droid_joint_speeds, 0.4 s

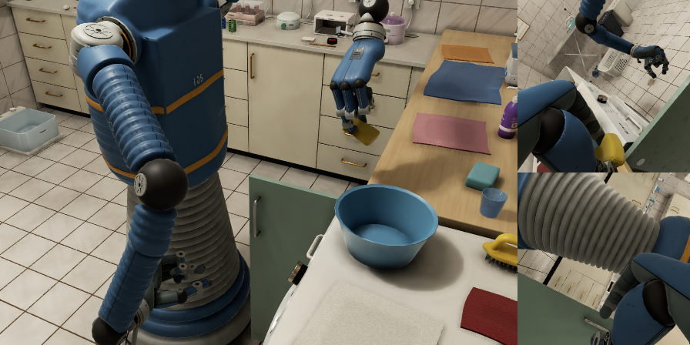R joints 71 31 -14 84 -115 100 -105, 327 -356 658, 64 75 -14, -76 65 0, 14, tips 27 48 198, 28 104 200, 11 71 119, -18 65 106. L joints 136 17 34 100 5 -30 -99, 639 19 1055, 27 -4 -96, 19 98 1, 17, tips 25 -43 199, 28 -101 201, 11 -70 118, -18 -65 105. Torso joints 269. Camera 912 -1199 1669, -36 76 -54, 90 43 0

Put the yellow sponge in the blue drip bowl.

[0.00, 0.00, 0.00, 0.00, 0.00, 0.00, 0.00, 0.91, 0.000, 0.000, 0.000, 0.000, 0.000, 0.000, 0.000, 0.000, 0.000, 0.000, 0.000, 0.000, -0.24, -0.41, 0.09, -0.58, 0.15, -0.16, 0.06, 0.99, 0.000, 0.000, 0.000, 0.000, 0.000, 0.000, 0.000, 0.000, 0.000, 0.000, 0.000, 0.000, 0.000]
